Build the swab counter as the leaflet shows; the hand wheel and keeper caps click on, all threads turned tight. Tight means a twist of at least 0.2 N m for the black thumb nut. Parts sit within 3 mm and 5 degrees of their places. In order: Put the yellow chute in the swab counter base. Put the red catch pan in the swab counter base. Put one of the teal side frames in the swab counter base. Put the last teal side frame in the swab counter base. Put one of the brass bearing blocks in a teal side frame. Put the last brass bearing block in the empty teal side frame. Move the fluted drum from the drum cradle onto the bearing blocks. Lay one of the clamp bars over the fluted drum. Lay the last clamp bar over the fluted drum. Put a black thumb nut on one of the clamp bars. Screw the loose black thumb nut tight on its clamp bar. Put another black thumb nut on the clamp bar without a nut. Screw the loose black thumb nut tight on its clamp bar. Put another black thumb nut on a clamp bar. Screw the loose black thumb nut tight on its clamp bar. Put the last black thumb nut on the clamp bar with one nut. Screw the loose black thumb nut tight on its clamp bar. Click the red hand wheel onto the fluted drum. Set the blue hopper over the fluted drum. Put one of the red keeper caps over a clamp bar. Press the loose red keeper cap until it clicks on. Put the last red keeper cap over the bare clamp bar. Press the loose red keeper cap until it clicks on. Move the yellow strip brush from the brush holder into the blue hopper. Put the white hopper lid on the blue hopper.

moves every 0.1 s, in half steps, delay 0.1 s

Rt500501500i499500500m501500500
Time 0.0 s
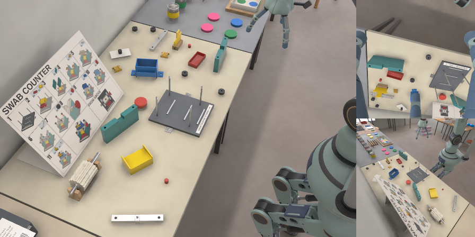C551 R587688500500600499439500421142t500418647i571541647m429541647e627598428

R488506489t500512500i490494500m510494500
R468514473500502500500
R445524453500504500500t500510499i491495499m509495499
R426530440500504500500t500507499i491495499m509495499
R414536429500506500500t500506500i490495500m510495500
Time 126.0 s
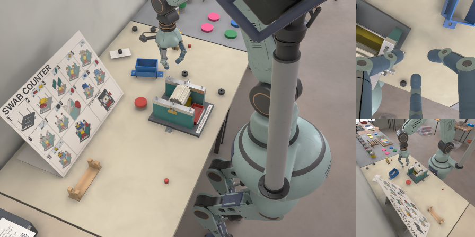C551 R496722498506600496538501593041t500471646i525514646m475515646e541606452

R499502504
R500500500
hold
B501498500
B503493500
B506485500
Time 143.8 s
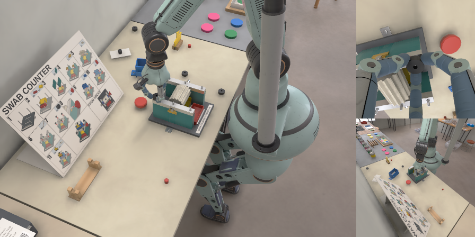C551 R486726457500600500480500598020t500482646i516508646m485509646e544600470

R501502502500606500500
R501502502500606500500
R501502502500604500500
R501502502500604500500
R500502500500604500500
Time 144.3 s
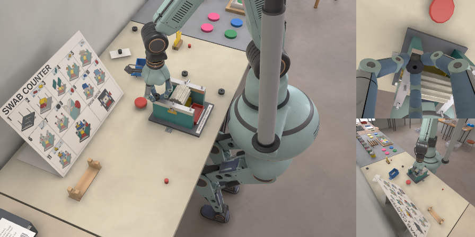C551 R486726457500600501571500571020t500482646i515508646m484509646e544601470

R500502500500570500500
R500500500500526500500
hold
R500502500500500500500
Rt500514493i484491491m514489491
R500498500500498500500t500506498i493496497m506495497
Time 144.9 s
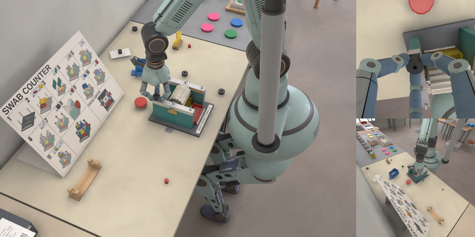C551 R486726457500600501589500545020t500482646i515509646m483509646e544601470

R500496500499492498500t500499500i501500500m499500500
R499496498499458498500t500497500i502501500m498501500
R499496498500416500500t500496500i504502500m497502500
R502498499500390500500t500493500i506504500m495504500
R502500499500384500500
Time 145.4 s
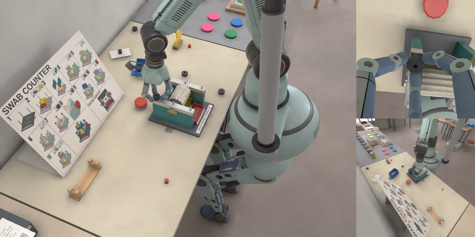C551 R486726457501600500552499585030t500477647i519511646m480511646e545600470

R500500500499384498500t500497500m498502500
R500500500499382498500m499501500
R500500500500380500500
R500500500500382500500
R500500500500382500500
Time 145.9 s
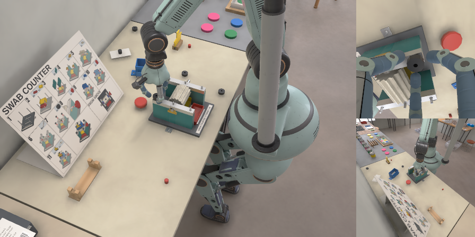C551 R486726457501600501446500584037t500474647i523513647m477513646e544600470

R500500500500384500500
R500500500499380498500
R500500500499382498500
R498500501500380500500
R500500500500380500500
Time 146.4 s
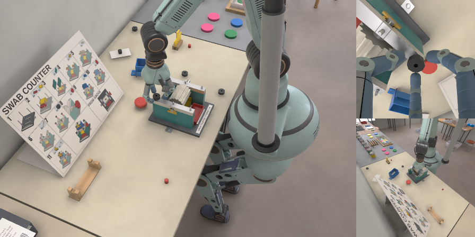C551 R486726457501600501401501489037t500474647i523514647m477513646e545600470

R500500500500380500500
R500500500500382500500
R500500500500382500500
R500500500500380500500
R500500500502380499500
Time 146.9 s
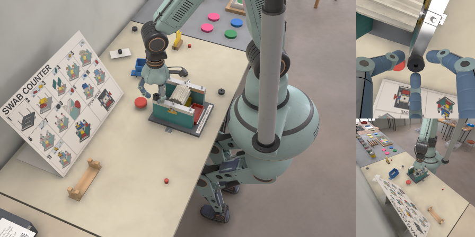C551 R486726457500600500467500405037t500474647i523514647m477513646e545600470

R500500500502382499500
R500500500500382500500
R500500500500384500500
R500500500500382500500
R500500500500380500500
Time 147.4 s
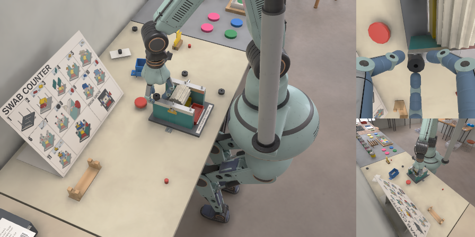C551 R486726457500600500571500429037t500474647i523514647m477513646e545600470

R500500500500380500500
R500500500502386499500
R500500500502422499500
R500500500500470500500
hold
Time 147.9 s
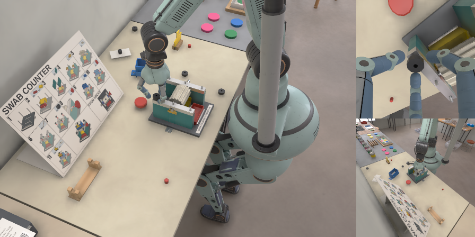C551 R486726457500600500600500502037t500474647i523514647m477513646e545600470

hold
Rt500504500i497498500m502499500
R501502502t500512500i490494500m510495500
Rt500512500i490494500
R500500500499508498500t500505500i494496500m509495500
R502500499499550498500i499499499m501499499
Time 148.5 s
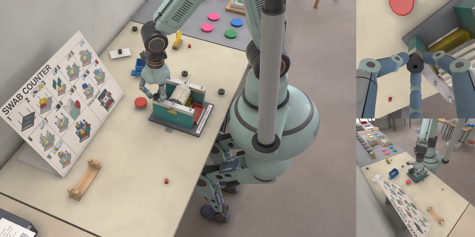C551 R486726457500600500600500501022t500481648i516509647m483511647e544600470

R502502499500594500500t500512494i487493493m512492493
R500502500501614502500t500522488i475487484m522485484
R500500500500618500500t500528483i468484476m530481477
R500498500500618500500t500526485i469485477
R500498500500618500500m528480478
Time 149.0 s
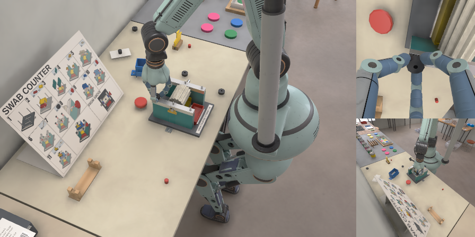C551 R486726457501600500561500421019t500483646i515507646m485511646e544600470

R500498500500618500500i469486478
R500498500500620500500m528479478
R499498498500618500500
R498498501500620500500i468487478m528478478
R498498501500618500500
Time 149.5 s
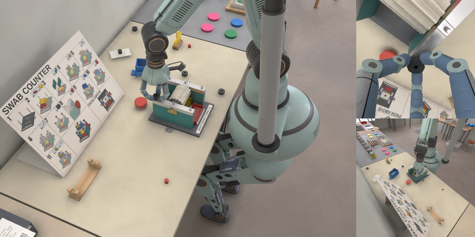C551 R487726457500600500456500410018t500484646i515507646m485511646e544600470

R498498501500620500500
R498498501500618500500
R499498503500612500500i467488477m527478478
R499498503500584500500
R499498503500558500500
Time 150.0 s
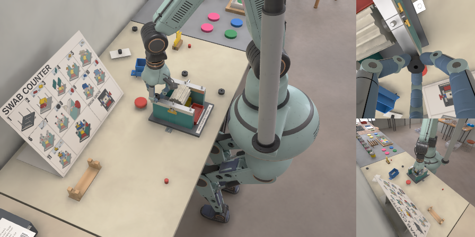C551 R486726456501600500400501496018t500484646i515507646m485511646e544601470

R499498503500542500500
R499498504500538500500
R499498504502538499500
R499498504502546499500
R499498504500572500500
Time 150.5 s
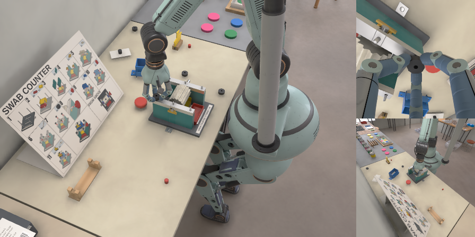C551 R486726456501600501407501537018t500483646i515507646m485510646e544601469

R501498504501600502500
R501498504501614502500i467489478m527478478
R501498504500618500500
R501498504500620500500
R503498503500618500500
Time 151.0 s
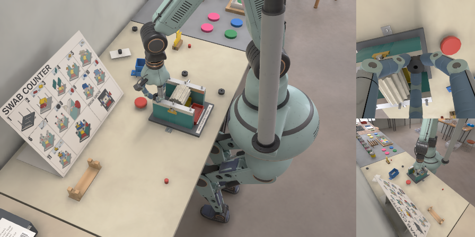C551 R486726456501600500479500598018t500483646i514508646m484510646e544601470

R503498503500620500500
R505498503500620500500
R505498503502620499500
R504498501501608497500
R504498501500568500500
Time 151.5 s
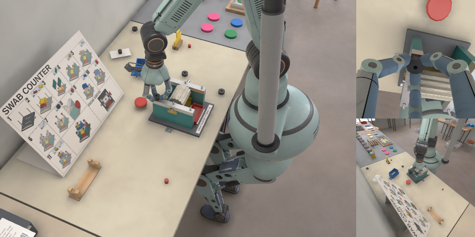C551 R486726457501600500579499562019t500483646i513509646m483509646e544601470

R504498501500524500500
hold
R504498499i470487478m530481477
R500500500500500500500
hold
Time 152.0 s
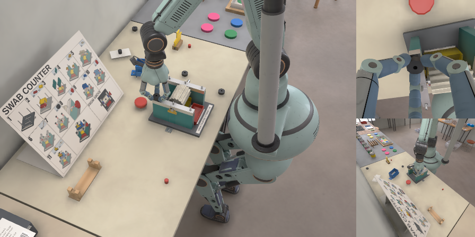C551 R486726457501600500590499544019t500484646i513509646m482509646e544601470

hold
hold
R504498499500496500500t500521489i474488483m527483482
R506496498500486500500t500509496i488495494m512492494
R506498498500450500500t500499500i501500500m499500500
R504498499500408500500t500498500i502501500m498502500
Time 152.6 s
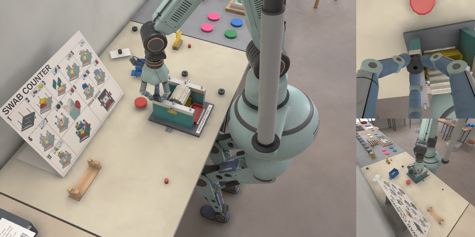C551 R486726457501600500585500552020t500482647i513509646m482509647e544600470

R504498499502386499500t500497499i503503500m496503500
R504500499502380499500t500493499i507505500m494505500
R502500499499382498500t500493499i509504500m496503500
R500500500499382498500t500495500i506502500m499502500
R498500501500384500500t500499500i503500500
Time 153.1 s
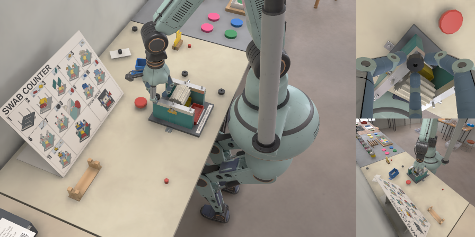C551 R487726457501600501496500600037t500474646i522514646m476513647e544600470

R500500500500380500500m501500500
R500500500499382498500
R500500500499380498500
R499500498499380498500
R499500498500382500500
